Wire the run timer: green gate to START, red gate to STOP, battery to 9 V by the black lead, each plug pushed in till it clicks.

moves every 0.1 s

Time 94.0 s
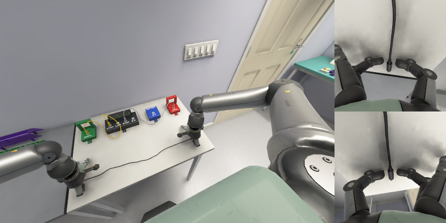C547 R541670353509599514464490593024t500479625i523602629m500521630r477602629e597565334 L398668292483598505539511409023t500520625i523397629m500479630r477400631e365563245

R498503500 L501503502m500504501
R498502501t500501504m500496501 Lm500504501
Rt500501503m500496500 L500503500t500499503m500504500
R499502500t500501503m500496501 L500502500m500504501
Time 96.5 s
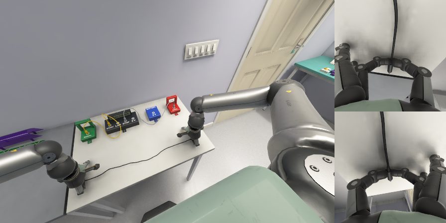C547 R540669353508598515464489593005t500486627i523589639m500508630r477581644e598564333 L399667292483598505539512409000t500511627i523409638m500495630r477413641e365562244

R501494499 L500493499
R501486499 L500484499
R500481499499502502500i500493504r500498501 L500479500501498498500t500483488i500507504m500527477r500499499
R499480499499503506500t500516489i500494503m500474479r500498501 L501479500504496495500t500486491i500507504m500523482r500501500
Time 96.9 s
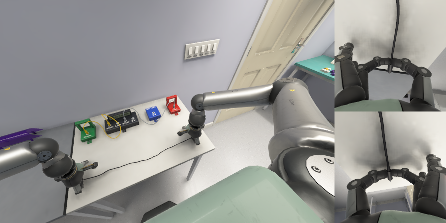C547 R541665352507599514465489593004t500486627i523584642m500508630r477579645e600562331 L399662291484599505541511409000t500511627i523416642m500495630r477413641e364560241

R498480501498505510500t500513492i500493503m500478485r500496502 L503479502506493492500t500489494i500507504m500519487r500502501
R495479502498507513500t500510494i500493503m500483489r500494502 L505479504508491490500t500491496i500507503m500515491r500499499
R492481504498508514500t500508496m500487492r500496501 L508481508510490489500i500503501m500515490r500496497
R490483506497508515500r500499500 L510483510510489488500t500491495m500516489r500494496
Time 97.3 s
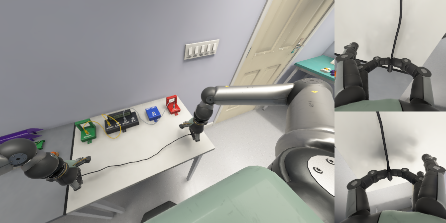C547 R538657353494599512475487596005t500486627i523577646m500508630r477574646e610559325 L400654293495599514551515415000t500511628i523423646m500494631r477418644e361557230

R488485506497508515500i500500499r500503499 L511486512510489488500
R486487507498508515500 L512489513510490488500
R484490507498507515500 L514492514510490488500t500490494m500518488r500494496
R483491508497508515500t500509495i500502500m500485491r500502499 L515493515510490488500m500516489
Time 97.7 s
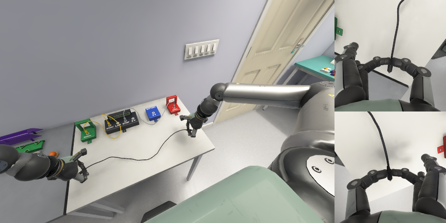C547 R531651357471595510491487599005t500486627i523576645m500508630r477576646e616558320 L407648300510595531568516429000t500511629i523423645m500495631r477417644e359558221

R483493508497508515500t500510494i500502500m500484490 L515494515510490489500t500489493m500519486
R483493509498508515500 L515494514510490489500m500519487
R483493508498508515500t500512493m500481487 L515494514510490488500t500490494m500516489e500505489
R483494507498508515500 L515495514510489488500m500518488e499504490
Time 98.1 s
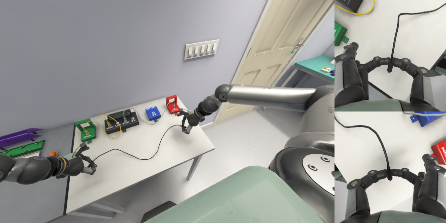C547 R523647361452587511506490599005t500486627i523578645m500508630r477577645e618559317 L414645308520587546581512442000t500511629i523423645m500495631r477417644e359560216

R483493508498508515500t500515491m500478485 L515495514511489488500t500487492m500521485
R483493508498508515500t500516490m500475482 L515494515511490488500t500489493m500518487
R482493508497507515500t500517489m500474481 L515494515510490489500t500487492m500521485
R482494508498508515500t500518487m500472477 L516494515510490490500t500485490m500523481
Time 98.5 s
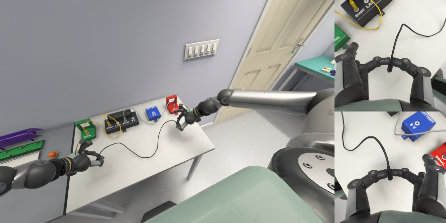C547 R515644365436575515518497598004t500486628i523578645m500508631r477578645e620561315 L420642315526575562590504457000t500511629i523423645m500495631r477417644e359563213

R481494508500510513500t500517488m500473479 L518494515511488493500t500484488m500526478
R481493507503511511500 L518494516511487498500t500482487m500528476
R480492508505512510500i500499500m500473480r500499500e497504503 L519493516511486501500t500480485m500530472
R480493508506513509500m500473479 L520492517511485502500
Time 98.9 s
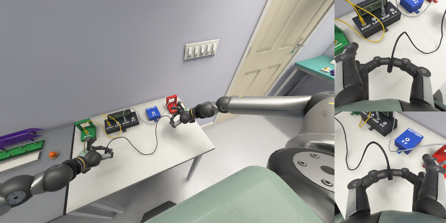C547 R506642369427562528534498594004t500486628i523577645m500508631r477577645e619563316 L427639323516562576597505476000t500510629i523423645m500495631r477417644e361570218

R479492508506513509500m500473480 L520493517511485503500e511529530
R479493507506513509500m500473479 L520493516511486504500
R482494507505512507500t500519486i500501500m500471476r500501500 L518494514509487503500
R485496506504510506500 L515495512508489502500e525541529
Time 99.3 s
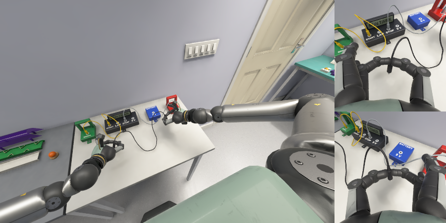C547 R498639373427551546552496586004t500486628i523577645m500508631r477577645e615568318 L435636330497551586600510498000t500510629i523423645m500495631r477417644e367584231

R487497507504509506500t500518487i500499501m500472478r500500501 L513495511508490503500e531543529
R487498508504509506500t500515490i500494502m500477484r500494502 L512495512508490503500e539544534
R486499509505510506500t500512492m500481488r500493503 L514495514508490503500e549550530
R486500510505510506500t500509494i500497501m500485491r500496501 L514496515508489503500e558560513
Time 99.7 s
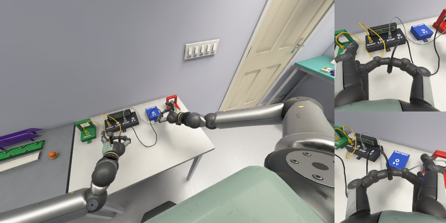C547 R492638378431541559563496577004t500486628i523573647m500508631r477573647e610574321 L439634336483542589598512513000t500510629i523423645m500495631r477417644e382603243

R487500511505510506500t500510493i500501500m500484490r500501500 L511496516508488503500e568566491
R487501511505510506500t500511492i500503499m500482488r500504499 L507497517508487503500e570559483
R487503512505511507500t500514492i500504499m500476482r500504498 L504499519509486503500e567544489
R486506516505513508500t500516490i500503499m500473479r500503499 L502499523510485504500e564530500
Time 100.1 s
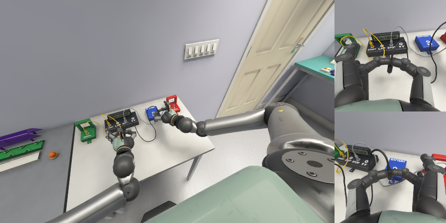C547 R486639384437530572575498567005t500486628i523575646m500509631r477575646e601584325 L442633344465532588594512533000t500510629i523423645m500495631r477417644e410627239

R487508519506514508500t500518488m500471476r500502499 L499500525510485504500e558518508
R488509519506514508500t500520486m500470473 L497500526511485504500e552509513
R489510518505512507500 L494501525510487503500e544504514
R489510519504508505500 L492502524506491502500e532501512
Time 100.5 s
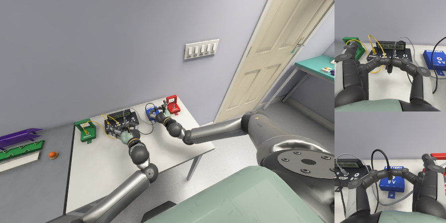C547 R481643392449518584586503551004t500487628i523577646m500508631r477577645e586597325 L440634355445518582584510554000t500510629i523423645m500495631r477417644e432632243

R490509518502504502500t500518488m500471476 L491502522503496502500e521499508
R492508515501502501500t500517489m500473479r500499500 L492501519502499501500e515499504
R495505509t500515491i500499500m500475482 L494501513e510500502
R498501503t500512493i500497501m500480486r500497501
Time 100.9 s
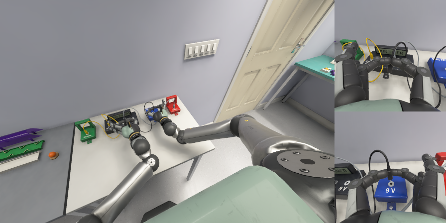C547 R478647399452515587588504548004t500486628i523577646m500508631r477576645e579601326 L437635363441515580581509558000t500510629i523423645m500495631r477417644e440632245

Rt500510495i500499500m500483489r500499501 Lt500483488i500501500m500527478r500495497
Lt500486491i500504502m500523483r500497498
Ri500502499r500501500 Lt500489494i500504502m500518488
Lt500490494i500502501m500517489r500497498
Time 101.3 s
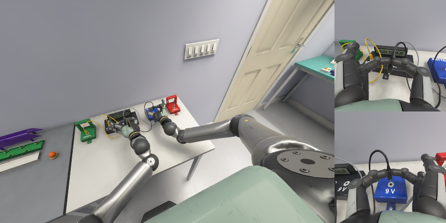C547 R478647399452515587588504548005t500486629i523576646m500508631r477576646e579601326 L436635364442514580581509558000t500511629i523425647m500495632r477417644e440632245

Li500499499m500517488
hold
R499499498r500501499
Li500497499r500495497
L499499499
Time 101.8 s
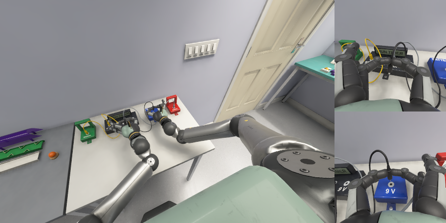C547 R478647399452515587588504548005t500486629i523577645m500508631r477577645e579601326 L436635364442514580581509558000t500511630i523424646m500495632r477416643e440632245

hold
hold
R499501499
R499504499
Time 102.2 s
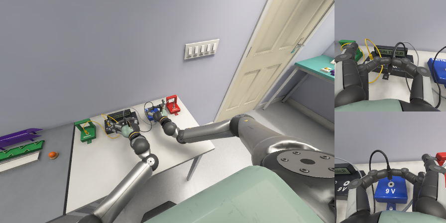C547 R478647399452515587588504548005t500486629i523577645m500508631r477577645e578601326 L436635364442514580581509558000t500511630i523422645m500495632r477412641e440632245

R499505499501500500500
R499504499
R499504499501500500500
R499504499501500500500
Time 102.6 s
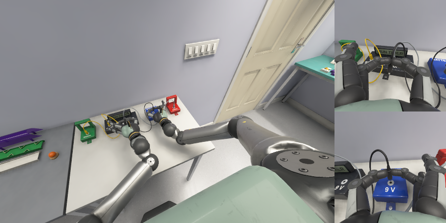C547 R478650399452514587588503548005t500486629i523577645m500508631r477577645e577603325 L436635364442514580581509558000t500511630i523422645m500495632r477412640e440632245

R498505499501500500500
R499505499501500500500
R499505499
R498504500
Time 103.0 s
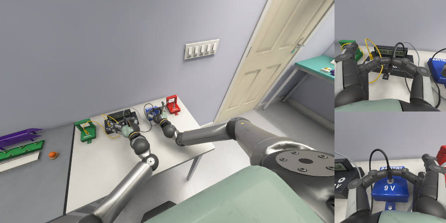C547 R477652400452513587588503548005t500486629i523577645m500508631r477577645e575604324 L436635364442514580581509558000t500511630i523422645m500495632r477412640e440632245

R498503501
R498503502e493500502
R497504502
R498504500t500511493i500501500m500481487
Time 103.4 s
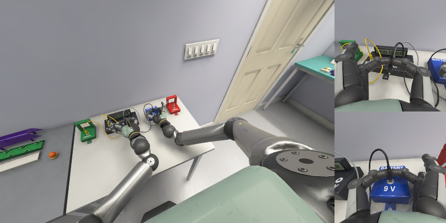C547 R477654401452512587588503548005t500486629i523577645m500508631r477577645e573605325 L436635364442514580581509558000t500511630i523422645m500495632r477412640e440632245

R501504496500500500500t500513492m500478485
Rt500515491m500476482
R501504496t500517489m500473479 L499499499
R500505497t500519487m500471476
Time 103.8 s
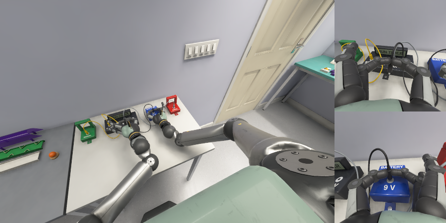C547 R477654401452512587588503548004t500486629i523578645m500508631r477577645e573605325 L436635364442514580581509558000t500511630i523422645m500495632r477412640e440632245

R500507496t500520486m500469473
R501509496
R501511496t500520485
R501513495
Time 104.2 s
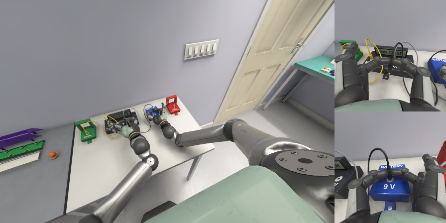C547 R477655401452511587588504548004t500486629i523578645m500508631r477577645e573606324 L436635364442514580581509558000t500511630i523422645m500495632r477412640e440632246

R501514495
R501514496
R502513496
R502514496
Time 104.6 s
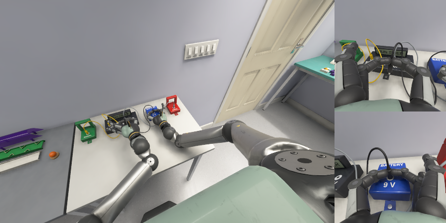C547 R477656401452511587588504548004t500486629i523578645m500508632r477577645e572607324 L436635364442514580581509558000t500511630i523422645m500495632r477412640e439632246

hold
hold
R500506498500500499500t500519487i500502499m500471475r500502499
R499500499t500510493i500511494m500484486r500510495
R499499499500500500500t500497500i500514492m500503497r500516491
